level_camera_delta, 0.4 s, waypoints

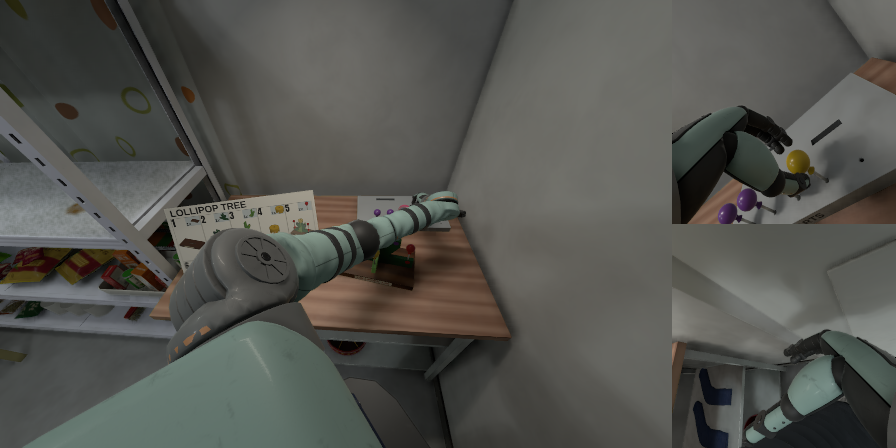R 245 584 -189, -12 27 95, 74 67 -10, 81, tips 13 -10 103, 18 89 104, 3 90 105. L 274 554 624, -3 96 29, 9 29 -95, 35, tips 13 -15 105, 18 -63 105, 3 -63 105. Base. Head 56 42. Camera 640, -4 70 72, 100 5 0

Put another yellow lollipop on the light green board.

R500500500500500500500 L500512503500500500486t500493500i500508500m500507500 B500500500 E500500
